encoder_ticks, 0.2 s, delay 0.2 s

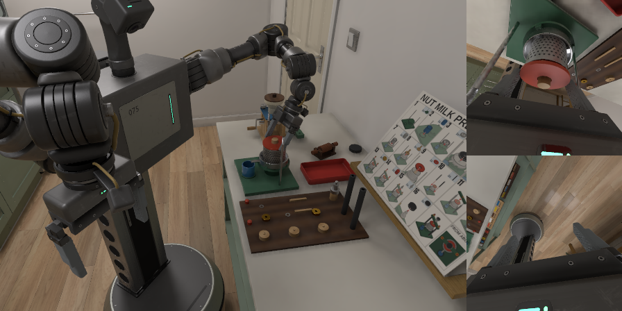R joints -17 142 34 109 -76 48 139, 422 -388 398, 0 0 -100, 0 -100 0, 110. L joints 116 67 -118 120 -71 33 21, 364 353 155, -26 -39 -88, 83 -56 0, 91. Torso joints 698. Base. Camera 752 -565 768, -44 70 -56, 86 52 -2
1856,3664,2436,3286,1179,2594,3629,110,3367,2809,700,3417,1237,2423,2287,91,698,0,0,2048

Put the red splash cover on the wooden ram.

1856,3664,2436,3286,1179,2594,3629,110,3365,2807,703,3421,1240,2421,2294,86,698,0,0,2048
